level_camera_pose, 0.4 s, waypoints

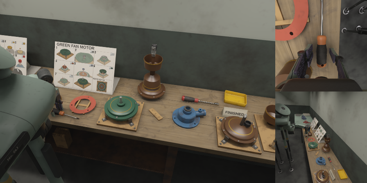R -473 909 887, 0 100 0, -31 0 -95, 52. Base. Camera 934, 0 65 76, 100 -1 0
R382727472500600500469500405052 B500500500

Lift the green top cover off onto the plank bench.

R393717472500600500456500410066
